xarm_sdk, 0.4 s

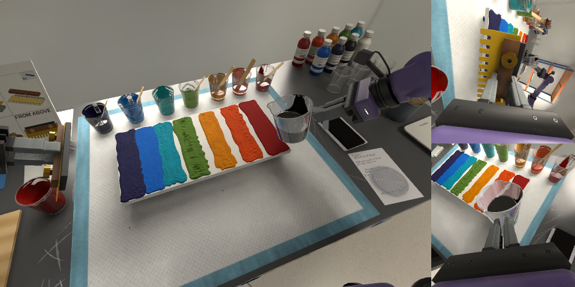R 492 -309 185, 36 55 -76, 84 -55 0, 10. L 426 331 182, 22 -82 -53, 14 -51 85, 27. Base. Head -5 52. Camera 126 -7 564, 61 -5 -79, -9 -100 0
right.set_servo_cartesian([492.0, -309.4, 184.7, 179.9, -40.9, 56.7])
right.set_gripper_position(89)
left.set_servo_cartesian([425.9, 330.5, 182.0, 122.0, -0.1, 15.1])
left.set_gripper_position(244)
base.move(0.0, 0.0, 0.0)
head.move(-5.0, 52.1)

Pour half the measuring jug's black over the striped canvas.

right.set_servo_cartesian([494.5, -307.2, 188.9, 180.1, -38.0, 56.6])
right.set_gripper_position(0)
left.set_servo_cartesian([425.5, 330.7, 182.8, 121.9, -0.1, 15.1])
left.set_gripper_position(3)
head.move(-4.9, 51.9)
